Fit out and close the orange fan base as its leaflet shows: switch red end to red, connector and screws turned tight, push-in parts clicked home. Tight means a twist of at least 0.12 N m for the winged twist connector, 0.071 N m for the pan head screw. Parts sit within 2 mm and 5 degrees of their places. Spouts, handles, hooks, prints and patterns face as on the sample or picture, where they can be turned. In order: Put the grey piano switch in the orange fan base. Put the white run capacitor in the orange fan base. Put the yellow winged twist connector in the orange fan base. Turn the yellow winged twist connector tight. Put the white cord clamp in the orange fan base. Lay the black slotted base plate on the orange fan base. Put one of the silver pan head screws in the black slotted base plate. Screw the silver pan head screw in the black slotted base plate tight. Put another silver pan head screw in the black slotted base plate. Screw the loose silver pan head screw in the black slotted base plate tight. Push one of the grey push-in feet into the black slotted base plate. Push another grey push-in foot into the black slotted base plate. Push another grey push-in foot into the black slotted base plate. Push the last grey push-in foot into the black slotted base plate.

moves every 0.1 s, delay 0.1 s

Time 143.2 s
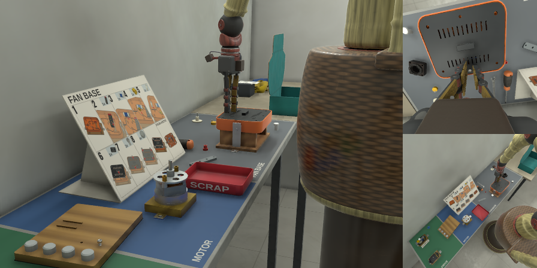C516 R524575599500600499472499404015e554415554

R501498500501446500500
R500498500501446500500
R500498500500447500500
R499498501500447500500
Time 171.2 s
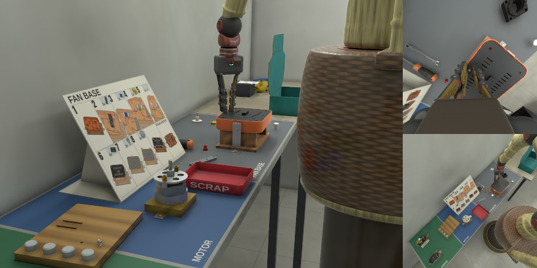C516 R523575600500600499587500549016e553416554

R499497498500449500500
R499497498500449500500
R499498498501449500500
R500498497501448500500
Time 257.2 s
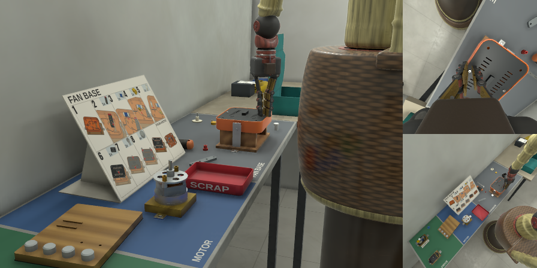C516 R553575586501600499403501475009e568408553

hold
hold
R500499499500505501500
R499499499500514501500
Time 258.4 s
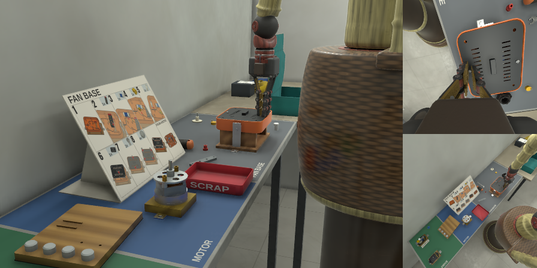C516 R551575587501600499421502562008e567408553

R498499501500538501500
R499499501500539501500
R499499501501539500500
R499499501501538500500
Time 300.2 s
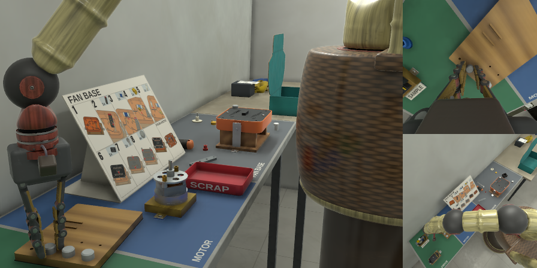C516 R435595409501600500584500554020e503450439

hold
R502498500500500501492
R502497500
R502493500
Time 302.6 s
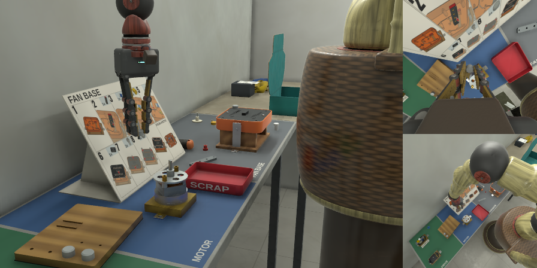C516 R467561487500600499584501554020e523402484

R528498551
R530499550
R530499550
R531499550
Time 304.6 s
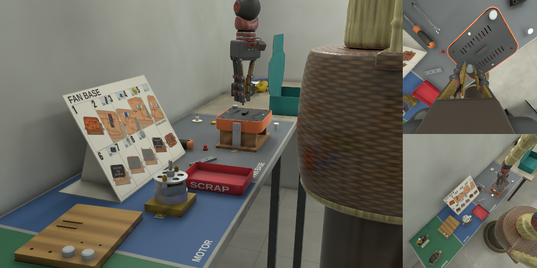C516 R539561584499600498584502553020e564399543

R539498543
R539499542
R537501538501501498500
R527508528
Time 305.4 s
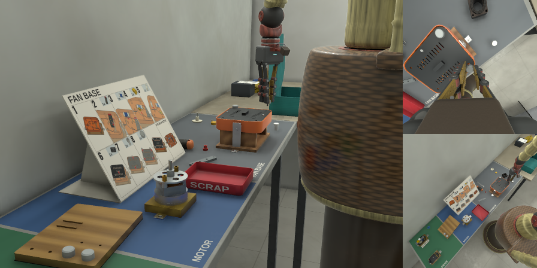C516 R559569607501600499585500553020e575408557

hold
R501498499
hold
hold
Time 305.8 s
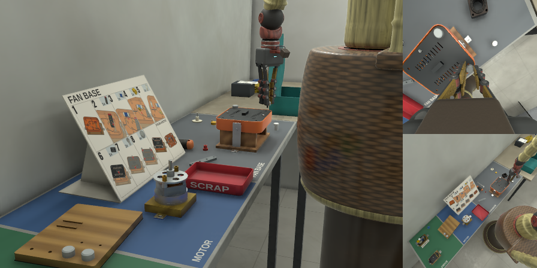C516 R559569607501600499585500553020e575408558

hold
R499498498
R499498497
hold
hold
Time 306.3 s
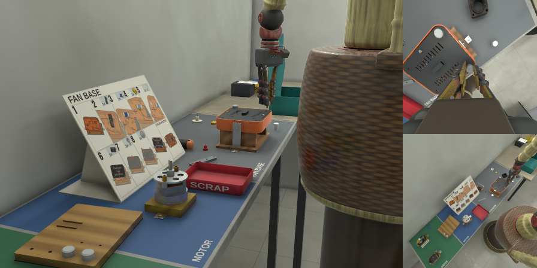C516 R558569606501600499585500553020e575408558

hold
R498501500
R497504500500499501500
R498507499
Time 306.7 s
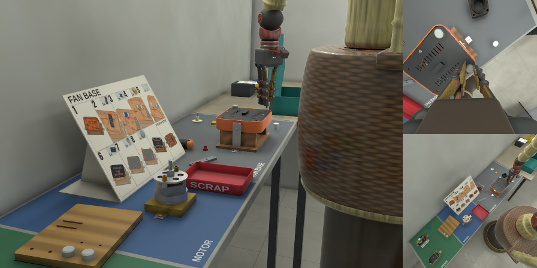C516 R558570607500600499585500553020e574409558

R500508499
R500508499
R500507498
R500503498
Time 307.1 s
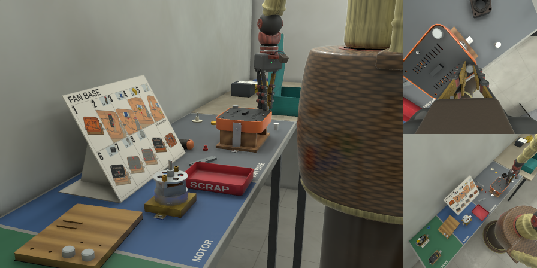C516 R557574607500600499584501553020e574412560

hold
hold
R500502499
R500505499
R500510499
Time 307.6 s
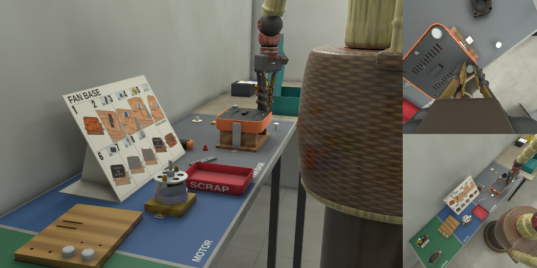C516 R557574607500600499585501553020e574413560

R500514499
R500517499
R500517498
R500517498
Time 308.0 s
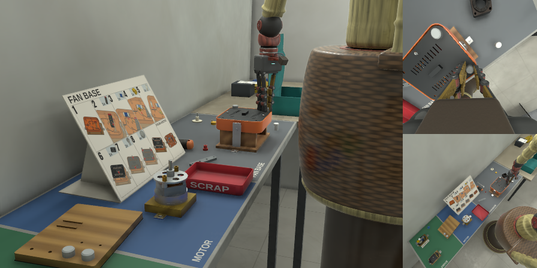C516 R557575607501600500585499553020e573414561

hold
hold
R501512498
R501507498
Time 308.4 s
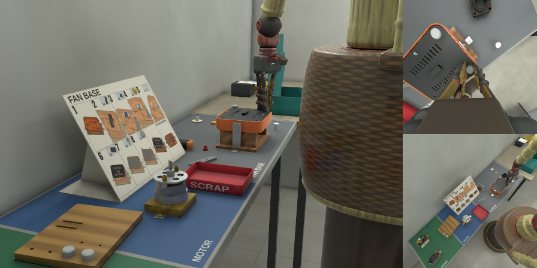C516 R557575607501600500585499553020e573414561

R501502498
R500498499
R500497499
hold
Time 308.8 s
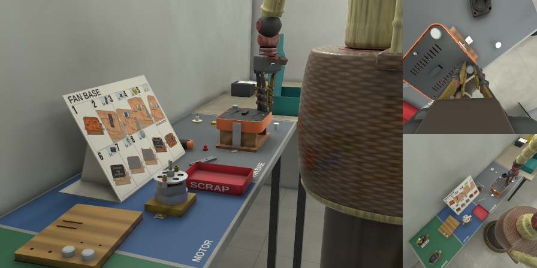C516 R557575607501600499585500553020e573413560

hold
R500498499500500501511
R500499499
hold
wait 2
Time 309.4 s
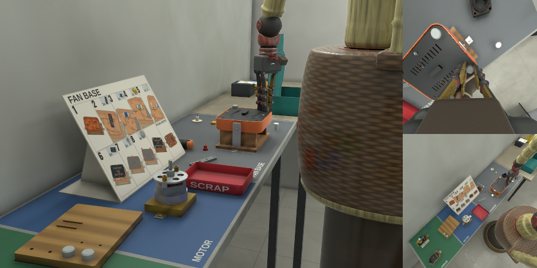C516 R557575607501600499585500553021e573413560

hold
hold
R500494499
R500488499
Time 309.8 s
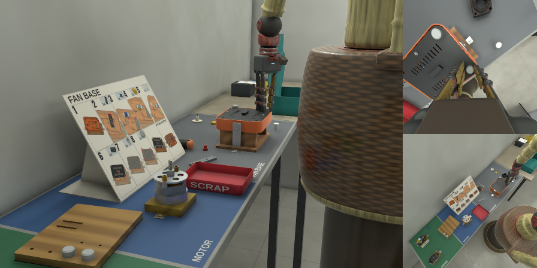C516 R557575607500600499585500553030e574412560

R500477498
R498469494
R489471482
R479479469
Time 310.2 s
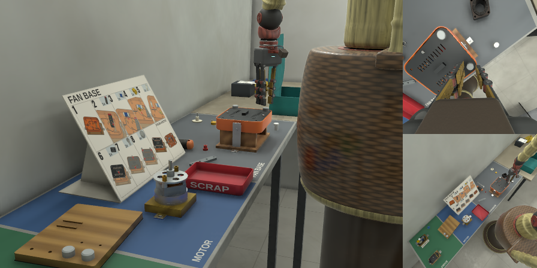C516 R556565606500600500585500553031e574404554

R471489458
R466494455
R466498452
R466499452
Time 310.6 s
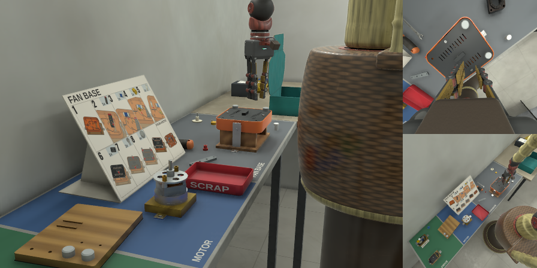C516 R544561588500600500585500553031e566399544

R466499452
R466499452
R466499452
R466499452
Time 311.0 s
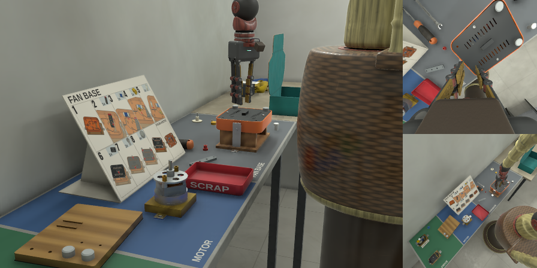C516 R530561568501600500585499553031e556396533

R465498453
R466499452
R466499452
R466499453
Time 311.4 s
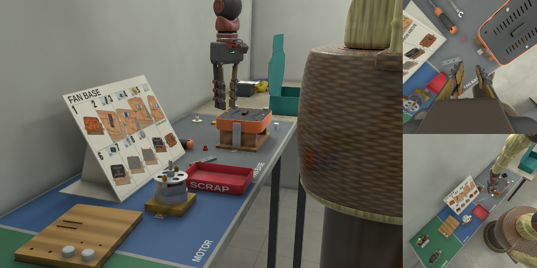C516 R516561548501600500585499553031e547395521

R466499453
R466499453
R466499453
R466499453
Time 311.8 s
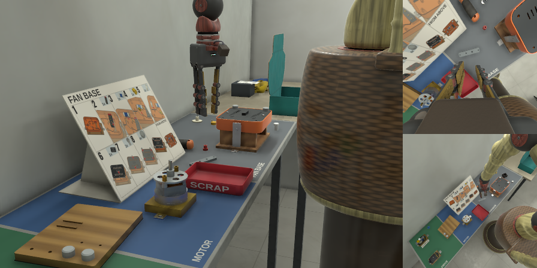C516 R502561529501600501585499553031e538396508

R466499453
R466499454499500502500
R466499454
R467499453
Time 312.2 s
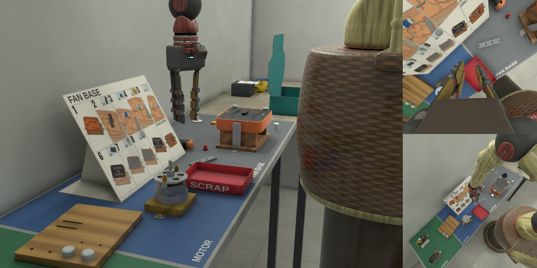C516 R487561509500600501585499553031e531398495

R466498453
R466498454
R466498454
R467499453
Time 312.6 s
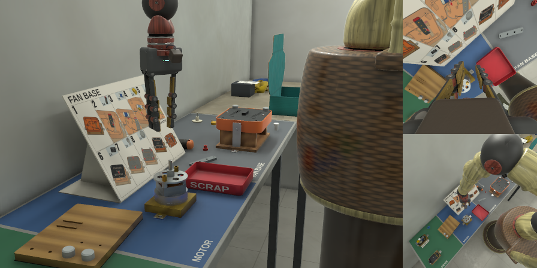C516 R473561489500600501585499553031e525401483

R467499453
R468498453
R469498452
R470498452
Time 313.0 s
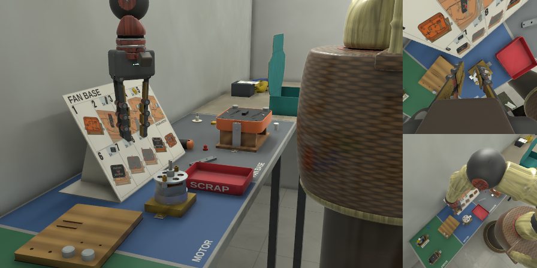C516 R460561469500600501585499553031e519406471

R472499451
R473498450
R477498449
R480498447
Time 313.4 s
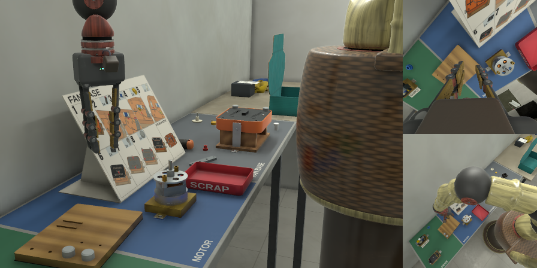C516 R448561447500600501585499553031e515412460

R488500445
R495504445
R500513451
R501523458
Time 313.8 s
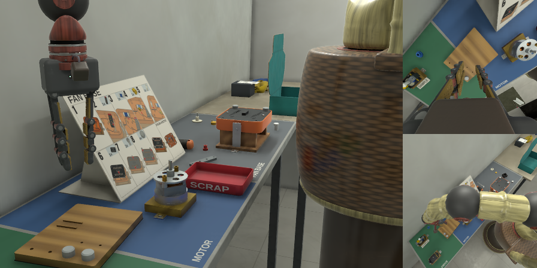C516 R443563424500600501585499553031e513419447

R501532468
R501537475
R501537482
R501533486
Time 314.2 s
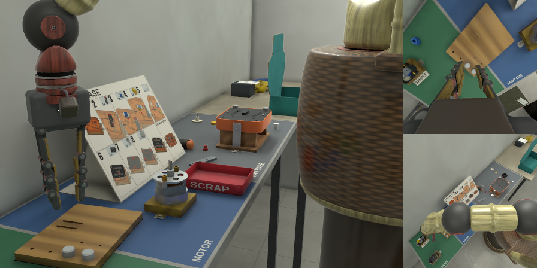C516 R443578411500600501585499553031e510433439

R501523491
R502514495
R501505498
R502501500499500500500
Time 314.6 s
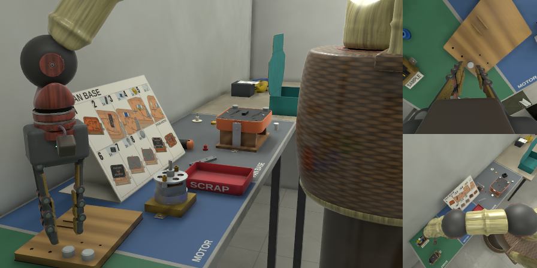C516 R443587407500600501585500553031e508439437

hold
hold
hold
hold
R502497501
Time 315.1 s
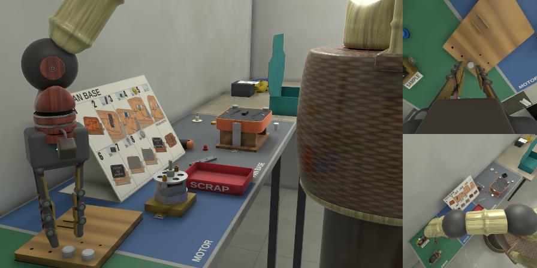C516 R443588407500600500585500553031e508440437

R503497502
hold
hold
hold
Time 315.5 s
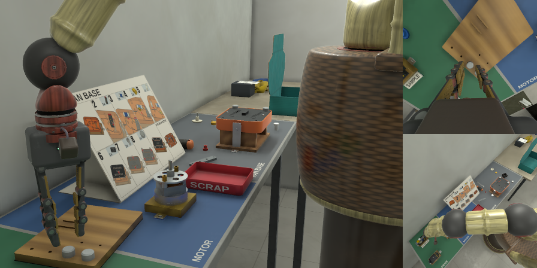C516 R444587407500600500585500553031e508439437

R502503500
R502508500
R502511500
R501512500
R501511500
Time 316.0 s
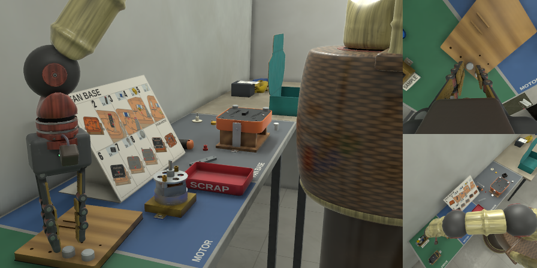C516 R444591407500600500585500553031e507443436

R501508501
R501503501
R502500501
hold
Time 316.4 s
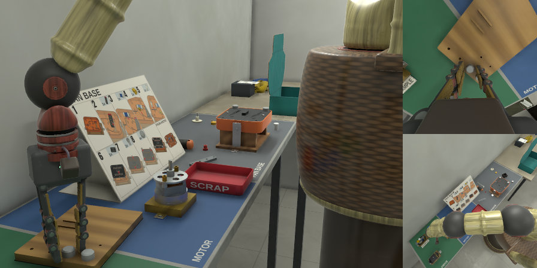C516 R444595407500600500585500553031e507445436

hold
R501498500500500500484
hold
hold
hold
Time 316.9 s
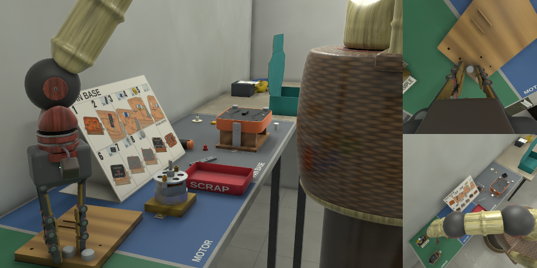C516 R444595407500600500585500553031e507446436

hold
hold
hold
hold
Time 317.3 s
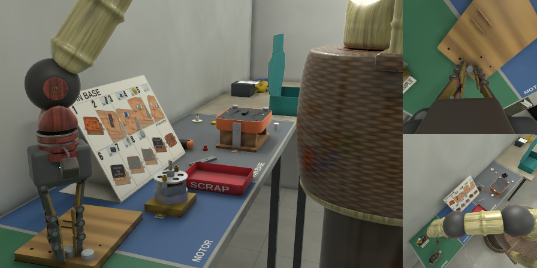C516 R444595407500600500585500553020e507446436

R502497500500500500492
R502493500
R502487501
R502477503
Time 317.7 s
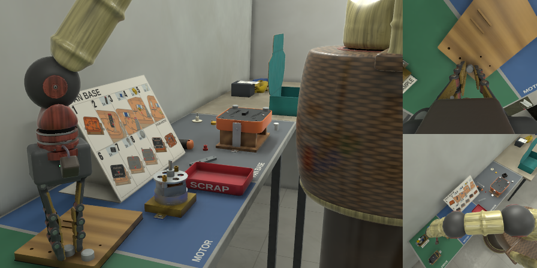C516 R444593407500600500585500553020e507444436

R503468507
R504457512500500500504
R507452518
R509451525
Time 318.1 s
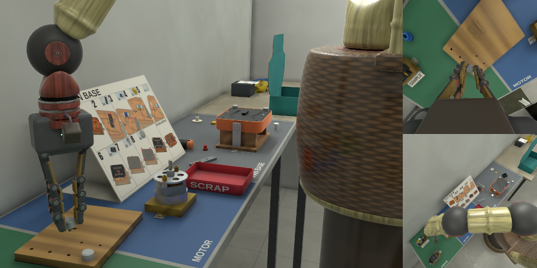C516 R445577412499600500585501553020e511429441

R511455532
R512465540
R514475547
R516487552
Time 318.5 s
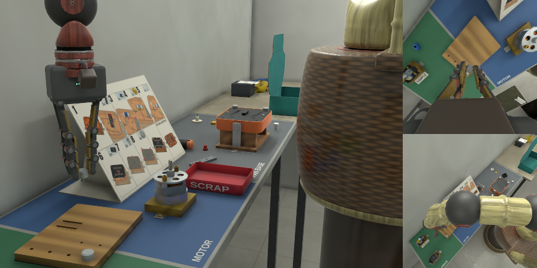C516 R449563428500600499585501553020e516414451

R516494554
R517498555
R517498554
R516498554
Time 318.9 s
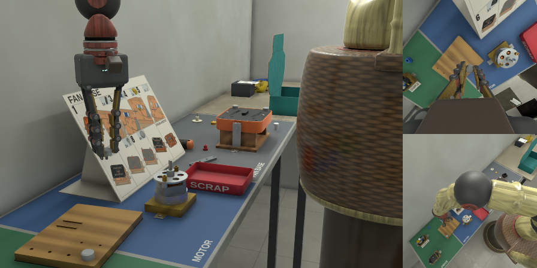C516 R455561450500600499585500553020e518408464

R516499554
R517499554
R517498554
R517498554
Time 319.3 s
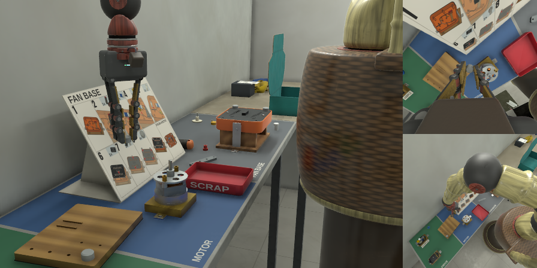C516 R461562473500600499585500553020e521405477

R516498554
R517498554
R517499554
R518498554
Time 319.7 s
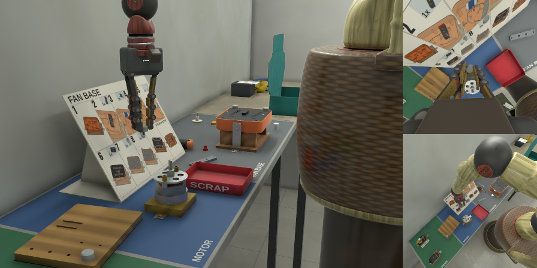C516 R467561496500600499585501553020e523403490

R520499553
R521498553
R521498553
R522498552
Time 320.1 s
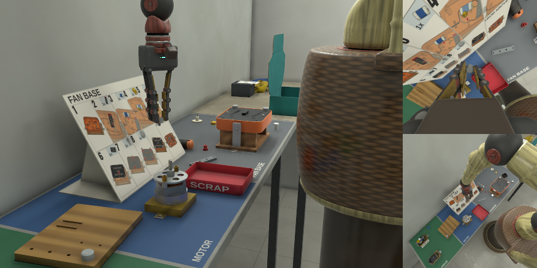C516 R475561519500600499585501553020e527402503

R525499551
R527498550
R528498549
R530498548
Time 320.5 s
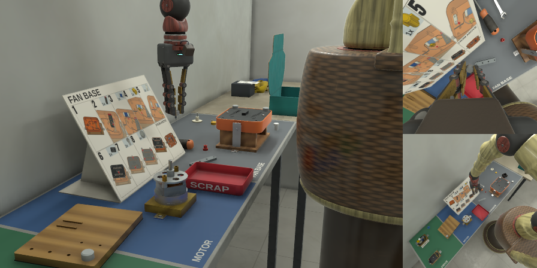C516 R485561540500600499585501553020e533401516

R533499546
R536499544
R538498543
R539498542
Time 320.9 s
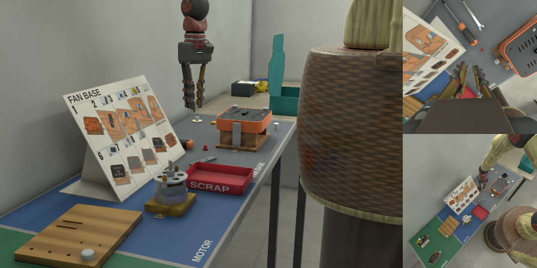C516 R499561559500600499585501553020e541401527

R539499541
R539500539
R536501537
R526509527
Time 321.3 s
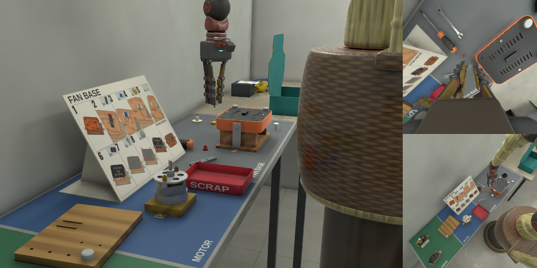C516 R515562576499600498585501553020e551401537

R515516515
R506517505
R501512500
R500506498
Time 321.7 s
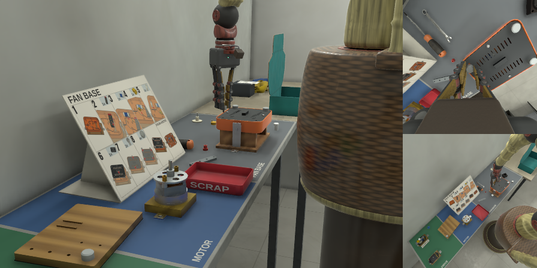C516 R518569580500600499585501553020e550407542

hold
hold
hold
hold
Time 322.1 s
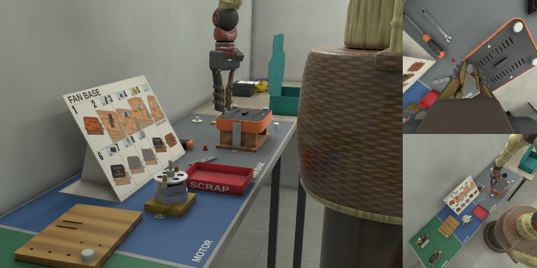C516 R519569580500600499585501553020e550407542

hold
R499498498
R499498498
hold
R500499499
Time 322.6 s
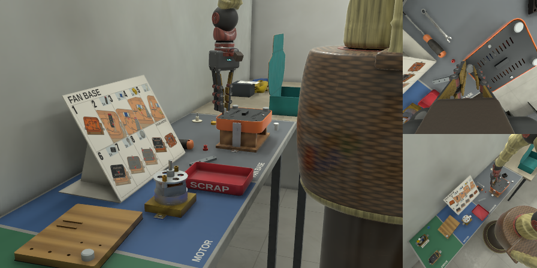C516 R518569580500600499585500553020e550407542

hold
hold
R501501500
R501504500500499500500
R501507500
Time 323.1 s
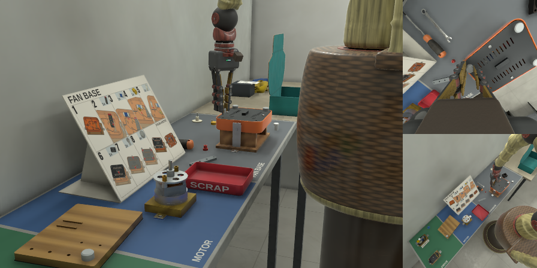C516 R518570580500600499584500553020e550408543

R501508500
R501508499
R501506499
R501503499
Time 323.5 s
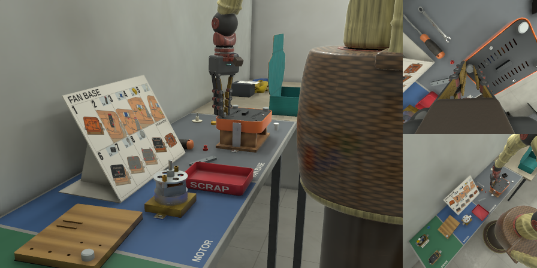C516 R518574580500600499584501554020e549411544

hold
R501500498
hold
hold
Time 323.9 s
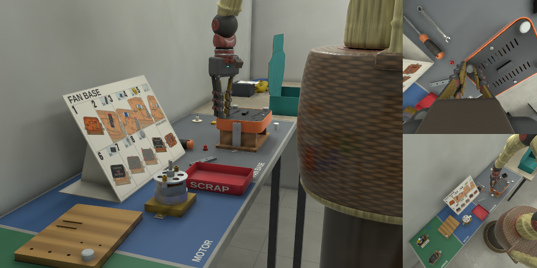C516 R518574580500600499584501554020e548411544

R501502499
R501505499
R501510499
R501514498
R501516498
